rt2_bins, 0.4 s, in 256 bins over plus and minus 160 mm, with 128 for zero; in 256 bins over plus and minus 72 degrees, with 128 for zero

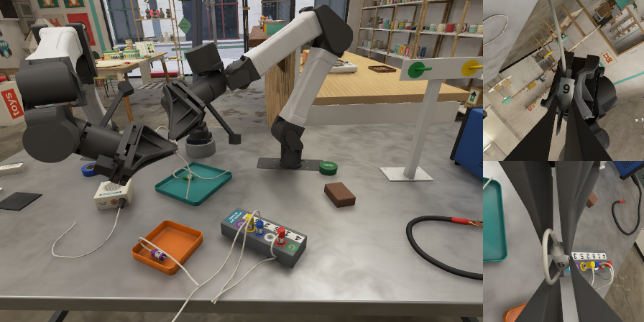R 335 61 972, -36 77 -53, 28 63 72, 13. L 310 61 984, 86 -45 -24, 46 47 76, 13. Camera 787 292 1188, -87 -17 -46, -17 98 -4

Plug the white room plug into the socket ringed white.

0 129 127 129 128 128 127 175 128 128 128 128 128 128 246
